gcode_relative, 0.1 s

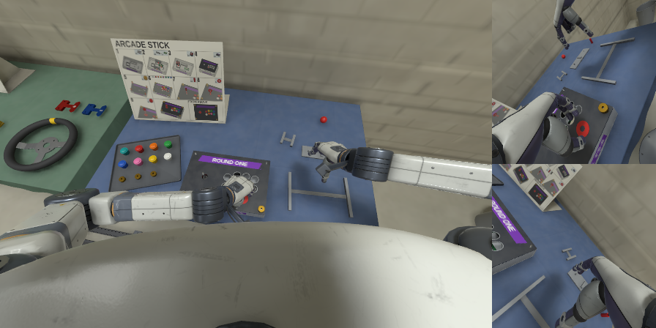R 393 -271 172, 0 0 -100, 99 14 0, 95, tips 15 -9 124, 23 101 126, 6 102 126, -10 40 66, -21 39 60. L 300 -4 126, 0 0 -100, -74 67 0, 37, tips 15 -21 125, 23 -73 125, 6 -73 126, -10 -40 66, -22 -39 60. Base. Head -3 62. Camera 114 -4 728, 47 -2 -88, -5 -100 0

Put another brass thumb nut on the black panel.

T1 G91 G1 X-3.9 Y-17.1 Z-0.4 A0.0 B0.0 C0.0 S94.8
T2 G91 G1 X9.2 Y21.4 Z-0.9 A0.0 B0.0 C0.0 S37.6
